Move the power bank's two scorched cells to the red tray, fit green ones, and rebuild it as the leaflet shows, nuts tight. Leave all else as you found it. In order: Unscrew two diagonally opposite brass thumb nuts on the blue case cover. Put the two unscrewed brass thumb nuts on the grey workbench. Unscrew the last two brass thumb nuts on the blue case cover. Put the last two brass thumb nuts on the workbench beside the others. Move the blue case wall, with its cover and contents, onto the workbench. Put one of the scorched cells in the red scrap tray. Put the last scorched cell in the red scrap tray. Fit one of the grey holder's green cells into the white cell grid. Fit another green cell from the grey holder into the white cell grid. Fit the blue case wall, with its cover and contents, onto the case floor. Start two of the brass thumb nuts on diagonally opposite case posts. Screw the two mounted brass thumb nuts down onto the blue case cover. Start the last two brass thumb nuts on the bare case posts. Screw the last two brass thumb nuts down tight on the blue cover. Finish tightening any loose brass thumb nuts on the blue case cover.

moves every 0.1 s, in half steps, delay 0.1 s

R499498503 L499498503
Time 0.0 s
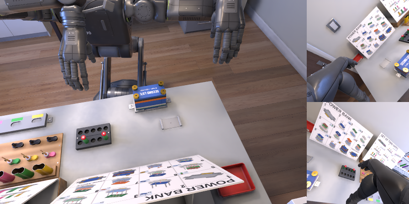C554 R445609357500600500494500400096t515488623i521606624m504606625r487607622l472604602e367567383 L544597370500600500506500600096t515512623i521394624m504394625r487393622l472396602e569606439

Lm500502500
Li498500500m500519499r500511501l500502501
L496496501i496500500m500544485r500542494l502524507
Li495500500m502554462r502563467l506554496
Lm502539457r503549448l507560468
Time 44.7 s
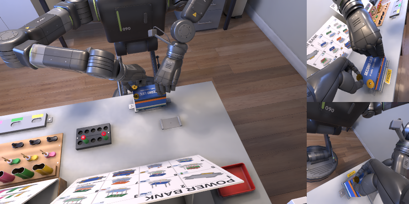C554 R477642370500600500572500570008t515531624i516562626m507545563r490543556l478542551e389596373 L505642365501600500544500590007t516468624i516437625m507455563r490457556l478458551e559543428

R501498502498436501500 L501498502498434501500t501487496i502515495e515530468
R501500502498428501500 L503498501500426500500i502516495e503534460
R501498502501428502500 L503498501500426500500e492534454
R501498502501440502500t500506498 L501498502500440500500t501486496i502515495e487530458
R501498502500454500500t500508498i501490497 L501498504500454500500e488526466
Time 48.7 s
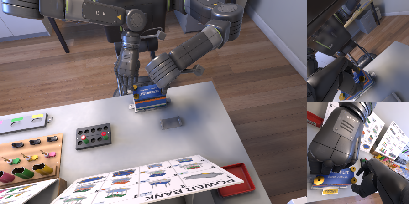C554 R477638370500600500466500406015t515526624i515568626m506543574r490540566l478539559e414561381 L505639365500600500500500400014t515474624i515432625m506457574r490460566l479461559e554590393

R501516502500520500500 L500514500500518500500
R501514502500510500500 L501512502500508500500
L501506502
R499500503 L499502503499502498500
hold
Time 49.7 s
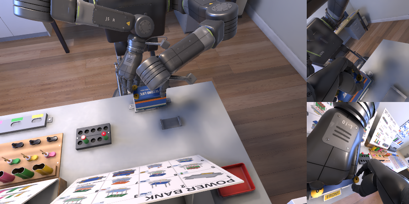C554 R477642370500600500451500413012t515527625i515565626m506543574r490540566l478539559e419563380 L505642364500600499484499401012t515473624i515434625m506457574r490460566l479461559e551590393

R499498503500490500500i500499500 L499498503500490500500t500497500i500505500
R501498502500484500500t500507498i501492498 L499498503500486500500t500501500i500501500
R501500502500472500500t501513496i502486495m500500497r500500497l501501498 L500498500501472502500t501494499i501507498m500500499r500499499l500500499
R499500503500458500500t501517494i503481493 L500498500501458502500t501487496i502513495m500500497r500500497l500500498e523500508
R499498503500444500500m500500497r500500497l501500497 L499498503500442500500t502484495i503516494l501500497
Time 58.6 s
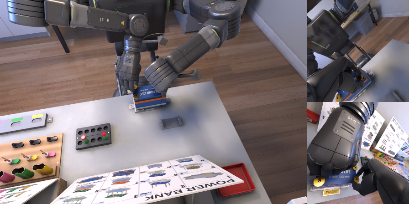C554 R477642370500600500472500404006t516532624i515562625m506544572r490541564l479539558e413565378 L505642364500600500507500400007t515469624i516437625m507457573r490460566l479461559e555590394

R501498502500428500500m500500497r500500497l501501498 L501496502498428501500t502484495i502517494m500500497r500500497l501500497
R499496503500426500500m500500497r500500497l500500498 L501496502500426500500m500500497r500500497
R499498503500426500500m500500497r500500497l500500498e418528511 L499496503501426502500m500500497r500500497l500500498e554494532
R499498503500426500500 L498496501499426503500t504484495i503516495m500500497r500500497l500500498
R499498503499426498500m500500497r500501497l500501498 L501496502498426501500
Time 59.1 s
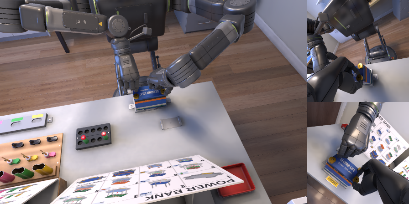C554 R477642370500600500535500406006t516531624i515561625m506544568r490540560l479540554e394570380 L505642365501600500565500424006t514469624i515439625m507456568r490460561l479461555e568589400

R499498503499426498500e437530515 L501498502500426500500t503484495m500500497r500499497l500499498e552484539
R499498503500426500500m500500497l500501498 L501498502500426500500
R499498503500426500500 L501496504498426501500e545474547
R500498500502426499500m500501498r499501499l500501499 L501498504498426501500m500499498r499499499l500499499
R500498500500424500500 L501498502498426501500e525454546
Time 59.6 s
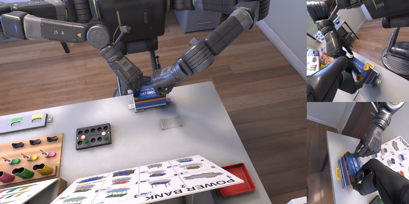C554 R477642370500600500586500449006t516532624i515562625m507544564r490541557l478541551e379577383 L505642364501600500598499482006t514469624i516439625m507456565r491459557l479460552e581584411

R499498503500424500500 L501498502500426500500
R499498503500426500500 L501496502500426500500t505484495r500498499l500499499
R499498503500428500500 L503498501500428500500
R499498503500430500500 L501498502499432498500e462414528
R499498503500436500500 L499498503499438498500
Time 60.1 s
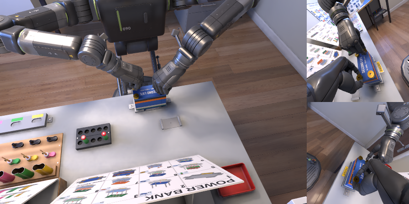C554 R477642370500600500599500513007t516532624i515562625m507545563r490542556l478542551e378588380 L505642364500600500588500547006t515468624i516439626m507455563r490457556l478458551e583569422

R499498503500444500500e532522478 L499498503499444498500
R501498502500448500500 L501498504500448500500e390396522
R498498501500452500500 L501498504500452500500e410428517
R500498500500456500500 L501498504500456500500e443462508
R501498502498460501500 L501498502500458500500e478490498
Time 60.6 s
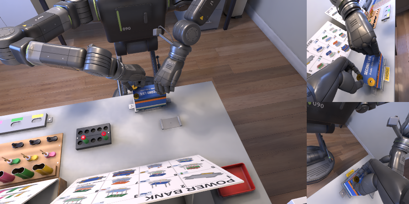C554 R477642370500600500580500560007t516532624i515562625m507545563r490542556l478542551e386594374 L505642365500600500555500583007t516468624i516439626m507455563r490457556l478458551e562545428

R501498502498456501500 L501498502500454500500e504510488
R501498502500444500500 L501498502500442500500e514524477
R501498502500432500500 L501498502500432500500e510530466
R501498502500428500500 L499498503500426500500e498534458
R501498502499430503500 L499498503500430500500e490532454
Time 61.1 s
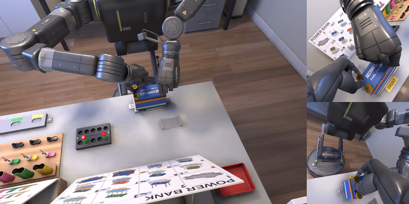C554 R477642370501600500543500590007t516532624i515562625m507545563r490542556l478542551e397597370 L505642364500600500510500599006t516468624i516439626m507455563r490457556l478458551e561547424

R499498503499444503500 L499498503499442498500e485528458
R499498503498460501500 L499498503499460498500e488520470
R499498503500480500500 L499498503500480500500
hold
Rt499516494r500501499
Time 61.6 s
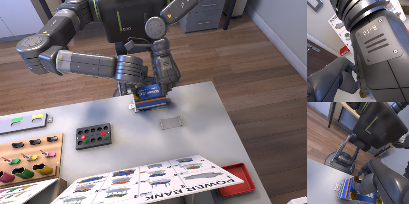C554 R477642370500600500501500600007t516532624i515562625m507545563r490542556l478542551e408597368 L505642365500600500467500594006t516468624i516438626m507455563r490457556l478458551e559553416

hold
Rt499510497i502489497r500501500 Lt502490497i501511497
R501496502t500503500i500497500r500499500 L501496502t500498499i500503499
R501492502t501499500i500501500 L501492502t500501500i500499500
R501486502500506500500t501499500i500501500 L501486502500506500500t500501500i500499500
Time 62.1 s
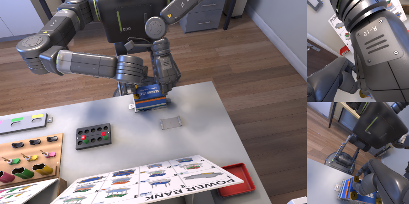C554 R477642370500600500501500600008t515531624i515562626m507545563r490543556l478542551e409597368 L505642365500600500467500594007t516469624i516438626m507455563r490457556l478458551e559553416

R499482503500520500500t500498499i500502499 L499482503500520500500t500502500i500498500
R499482503500544500500t500498500 L499482503500544500500t500502500i500498500
R499484503500568500500t500497500i500504500m500500502r500500502l500499501e442488512 L499484503500568500500t500503500i500496500m500500502r500501501l500501501
R500490500500582500500r500500504e426488519 L501488502500582500500m500501506r500501502
R500492500499588498500t500498500m500499507r500501505l501498505e424484524 L501492502500588500500t499502500i499498499r500502506l501502505
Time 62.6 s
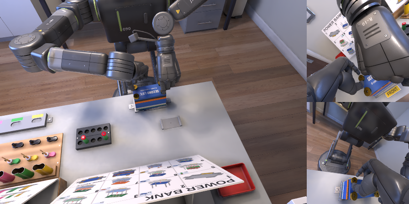C554 R477639370500600500530500595012t516528624i515565625m507545563r490542556l478541551e402596369 L505638365500600500495500600012t516472624i516434626m507455563r490457556l478458551e568555420

R499496503499586498500m500497506r500499506l501499504 L501496502500586500500m499500506r500501504l501501504
R499496503499580498500m500499506r500500504 L500496500498578501500m499500505r500501506l501501506
R499498503500574500500m500500505l501499503 L498498501498574501500m500500502r500501505e557586492
R500498500500574500500r500500502e454472529 L498498501500574500500m500500502r500501503l500501503e556614479
R500498500500576500500l500499502 L503500501502578499500m500500502r500500502e544626469
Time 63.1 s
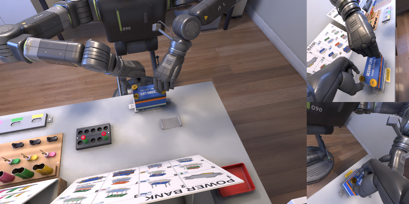C554 R477638370500600500587500550014t516526624i515568626m507543572r490542563l479539556e384592376 L504637365501600499564500577015t515474624i515432625m506456572r490459564l479460558e584568424

R499496503499578498500l500500502 L503498501500580500500l500500501e520624464
R500498504499578498500r500499501e477436535 L501500502500580500500
R500496504499578498500 L501500502500578500500m500500501
R499496503500576500500 L499498503498578501500
R499498503500576500500 L499498503500576500500
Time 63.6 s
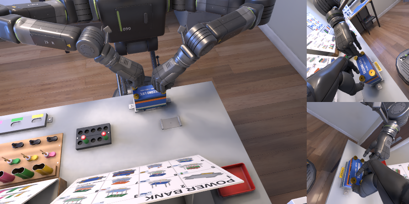C554 R477638370500600500598500482014t516526624i515568626m507543574r490540566l479539559e377577384 L505638365501600500598499518015t515474624i515432625m506457574r490460566l478461559e588594415

R501500502500576500500e525474498 L500498500500576500500
R501498502500576500500e530510477 L500498500500576500500
R500498500500582500500e539526463 L498498501500582500500
R500498500500596500500 L498498501499594498500
R501498502500608500500 L499500503499606498500
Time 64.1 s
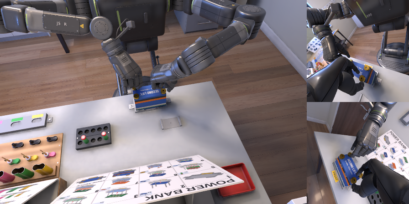C554 R477638370500600500564500423014t516526624i515568626m507543574r490540566l479539560e383573383 L505637365500600500586500449015t515474624i515432625m506457574r490459566l479461560e577599404

R501496504498614501500 L499498503499612498500e408480453
R501498504498612501500e620458493 L499500503499610498500e411444467
R501500504500596500500e602466502 L501500502499594498500e428432482
R500504504501576502500 L501504502499576498500e444446490
R499512503501552502500 L500510500499550498500
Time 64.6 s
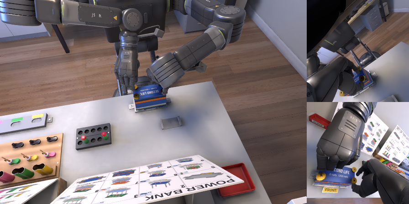C554 R477638370501600500475500403014t516526624i515568626m507543574r490540566l479539560e410564379 L505638365500600500510500400015t515474624i515432625m506457574r490459566l479461560e556592394

R500516500501530502500 L500514500499530498500
R500516500501516502500 L501516502500516500500
R499512503 L499512503
R500506504500502500500 L499506503500502500500
hold
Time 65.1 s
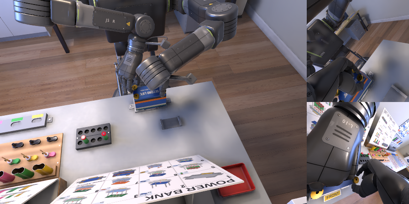C554 R477642370500600500449500414014t516526624i515568626m507543574r490540566l479539560e419565378 L505642364500600500482500402015t515474624i515432625m506457574r490459566l479461560e551590392

hold
R501496502500496500500i499498500 L501498502499496498500i500499500
R501496502500494500500t499504501i500494500 L501498502497494499500t500496500i500503500e501492502
R499496503500494500500 L501498502498494501500
R499498503500492500500t500505500i501494500 L499496503500492500500
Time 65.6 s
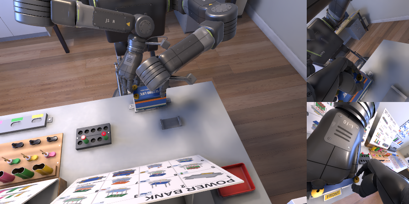C554 R477642370500600500451500413013t515527624i515566626m507543574r490540566l479539560e418565378 L505642364501600500484500401014t515473624i515432625m506457574r490459566l479461560e551590393

R498498501500490500500t500506500i500499500 L499498503500490500500t500497500i500503500
R501498502500486500500t500504499i500499499 L501498502500484500500t500497500i500503500
R501498502500472500500t500507498i501491498 L501498502500472500500t500501500i500504500
R501498502500458500500t501512496i502485496m500500497r500500497l500500497 L501498502500458500500t500498499i500502499
R498498501500442500500t501508498i502489497l501500497e445506503 L499498503500444500500t501491498i501508498m500500498r500500498l500500498e536500514
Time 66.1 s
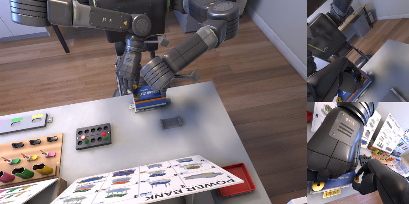C554 R477642370500600500463500407008t515531625i515564626m507543574r490540566l479539560e415565378 L505642364501600500498500400009t515470624i515436625m506457574r490459566l479461560e553590393

R499498503499432498500t500508498m500500497r500500497 L499498503498432501500t501488497i501511497m500500497r500500497l501500497
R499498503499426498500m500500497r500500497l501501497 L501496502498426501500t501491498i501508498m500500497r500500497e552496522
R501498502500426500500m500500497 L501496502499426503500t502490497i501509497m500500497r500500497l501499497
R499498503500426500500t501509497i501490497m500500497r500500497l500500498e422526510 L501498502501426502500i502510497m500500497r500500497e558494531
R499498503500426500500m500500497r500501497l500500498 L501498502501426502500t503488496i502512496m500500497r500500497l500500498
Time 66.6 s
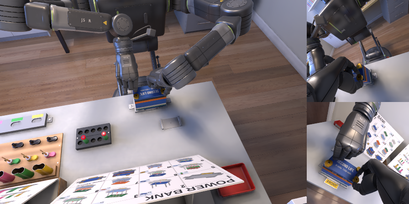C554 R477642370500600500522500403007t515531625i516562626m507544569r490540561l479540555e397569379 L505642364501600499555499416007t514468624i516437625m506456571r490460562l479460556e565590398

R499498503500426500500m500500497 L501496502498426501500t503487496i502512496m500500497r500500497l500500498
R499498503499426498500t501511497i502488496m500500497r500501498l500501498e437532515 L501496502498426501500t503486495i502514495m500500497l500500498e556484542
R499498503499426498500t500512497i502486496m500500497r500501498 L501496502498426501500t503485495m500500497r500499497l500499498
R499498503500426500500t501514496i503485495m500501498l500501499 L501498502500426500500m500500497l500499498e542472546
R501498502502426499500t501516495i503483494r499501499l500501499 L501498502501426502500t503485496
